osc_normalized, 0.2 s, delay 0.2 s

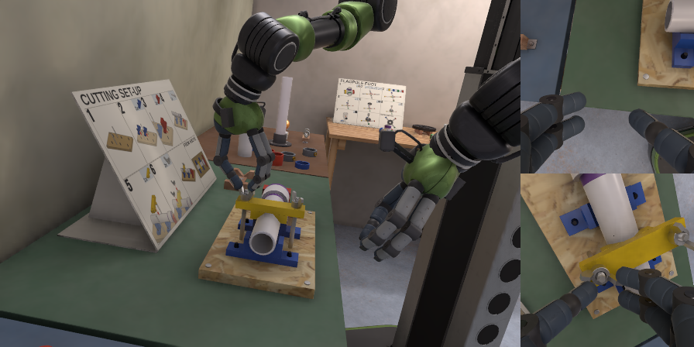R 536 108 918, -19 15 -97, -76 60 24, 16, tips 0 -17 145, 12 16 146, -12 16 147. L 399 317 914, 52 -2 -85, -33 -93 -18, 37, tips 0 28 145, 12 -27 147, -12 -27 147. Base. Camera 675 716 1135, -25 -92 -31, -97 22 11

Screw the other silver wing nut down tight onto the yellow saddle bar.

[0.003, -0.002, -0.004, -0.003, -0.001, -0.185, 0.74, 0.000, 0.000, 0.000, 0.000, 0.000, 0.000, 0.000, 0.000, 0.000, 0.000, 0.000, 0.000, 0.000, 0.000, 0.000, 0.40, 0.000, 0.000, 0.000, 0.000, 0.000, 0.000, 0.000, 0.000, 0.000, 0.000, 0.000, 0.000]
